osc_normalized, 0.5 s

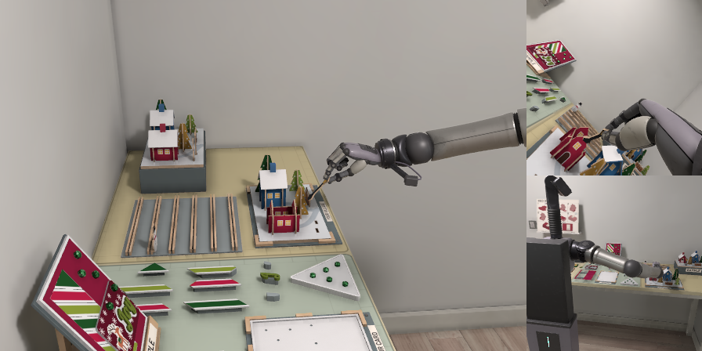R 399 -563 133, 70 -1 -71, 71 0 70, 0, tips 13 34 104, 14 46 105, 5 37 57, -8 35 52. Base. Camera 646 424 614, -9 -90 -43, -100 10 1

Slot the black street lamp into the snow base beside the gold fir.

[0.050, -0.072, -0.102, 0.025, 0.534, -0.087, 0.99, 0.000, 0.000, 0.000, 0.000, 0.000, 0.000, 0.000, 0.000, 0.000, 0.000, 0.000, 0.000, 0.000, 0.000, 0.000]
